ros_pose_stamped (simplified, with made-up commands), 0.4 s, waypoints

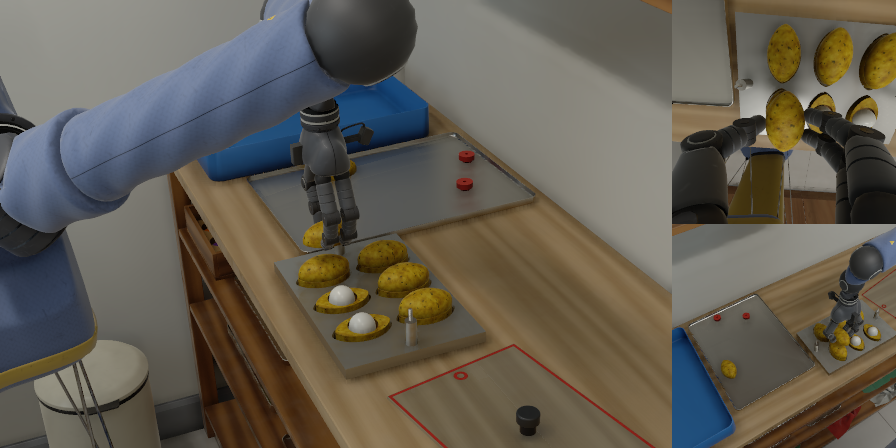R 542 -218 117, 1 2 -100, -13 -99 -2, 47, tips 0 -35 176, 15 34 178, -15 34 178. Base. Camera -161 -1623 958, 40 79 -47, 87 -48 -6
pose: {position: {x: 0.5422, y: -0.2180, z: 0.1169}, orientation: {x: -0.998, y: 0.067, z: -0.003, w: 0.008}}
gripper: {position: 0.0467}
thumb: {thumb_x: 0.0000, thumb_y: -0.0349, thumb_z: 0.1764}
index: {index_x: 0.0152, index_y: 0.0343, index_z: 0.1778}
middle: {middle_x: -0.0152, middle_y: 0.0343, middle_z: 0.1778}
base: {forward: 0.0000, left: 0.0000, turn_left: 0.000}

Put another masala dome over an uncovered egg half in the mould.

pose: {position: {x: 0.5235, y: -0.2861, z: 0.0944}, orientation: {x: -0.997, y: 0.072, z: -0.003, w: 0.003}}
gripper: {position: 0.0323}
thumb: {thumb_x: 0.0000, thumb_y: -0.0308, thumb_z: 0.1751}
index: {index_x: 0.0152, index_y: 0.0314, index_z: 0.1781}
middle: {middle_x: -0.0152, middle_y: 0.0308, middle_z: 0.1772}
base: {forward: 0.0000, left: 0.0001, turn_left: 0.000}
